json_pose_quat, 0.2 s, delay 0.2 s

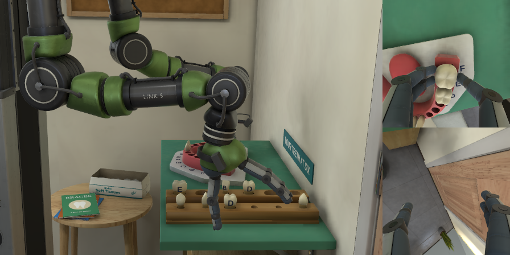R 488 -264 169, 50 -5 -87, 86 -9 50, 126, tips 0 -75 146, 12 74 147, -12 74 147. L 408 345 70, 0 1 -100, -28 -96 -1, 37, tips 0 27 146, 12 -26 147, -12 -26 147. Base. Camera 473 -1195 581, -10 96 -27, 99 11 2
{"right": {"position": [0.488, -0.264, 0.169], "rotation": [0.193, 0.716, 0.648, 0.173], "gripper": 0.126, "thumb": [0.000, -0.075, 0.146], "index": [0.012, 0.074, 0.147], "middle": [-0.012, 0.074, 0.147]}, "left": {"position": [0.408, 0.345, 0.070], "rotation": [0.003, -0.990, 0.141, 0.000], "gripper": 0.037, "thumb": [0.000, 0.027, 0.146], "index": [0.012, -0.026, 0.147], "middle": [-0.012, -0.026, 0.147]}, "base": [0.000, 0.000, 0.000]}

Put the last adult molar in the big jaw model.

{"left": {"position": [0.408, 0.344, 0.092], "rotation": [0.012, -0.989, 0.146, -0.015], "gripper": 0.046, "thumb": [0.000, 0.032, 0.146], "index": [0.012, -0.031, 0.147], "middle": [-0.012, -0.031, 0.147]}}
